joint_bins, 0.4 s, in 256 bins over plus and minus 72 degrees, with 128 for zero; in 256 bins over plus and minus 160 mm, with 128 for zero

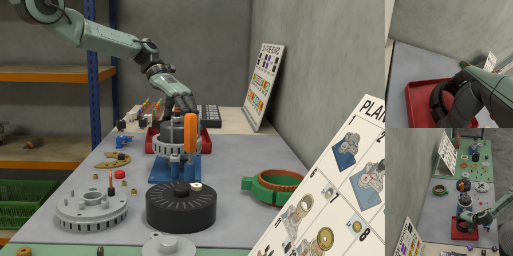R joints -15 35 40 -45 -79 100, 706 14 58, 3 -13 -99, 27 -95 13, 115, tips 20 -13 147, 28 128 148, 5 124 150, -16 120 146. Torso joints 787. Base. Camera 238 -950 323, 45 86 -25, 89 -46 2

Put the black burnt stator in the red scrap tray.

128 131 117 127 133 133 231 128 128 128 128 128 128 128 128 128 128 128 128 128 128 128 128
